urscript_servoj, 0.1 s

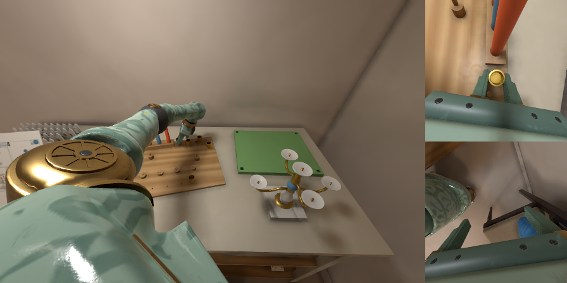R joints -2 8 25 113 139 138 72, 304 -399 772, 0 0 -100, 58 -82 0, 110. L joints 67 56 -82 36 99 -101 -23, 389 676 839, -39 31 -86, 63 78 0, 28. Torso joints 345. Base. Head 50 41. Camera 118 65 1389, 48 58 -66, 77 -64 0
servoj([-0.0420, 0.1431, 0.4289, 1.9799, 2.4251, 2.4166, 1.2576]) # right
rq_move(0) # right
servoj([1.1651, 0.9825, -1.4240, 0.6359, 1.7321, -1.7636, -0.3960]) # left
rq_move(190) # left
set_torso([0.345])
set_base([0.000, 0.000, 0.0000])
set_head([0.8742, 0.7168])

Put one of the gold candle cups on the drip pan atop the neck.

servoj([1.1733, 1.0011, -1.4222, 0.6697, 1.7387, -1.7860, -0.3750]) # left
rq_move(214) # left
set_base([0.000, 0.000, -0.0003])
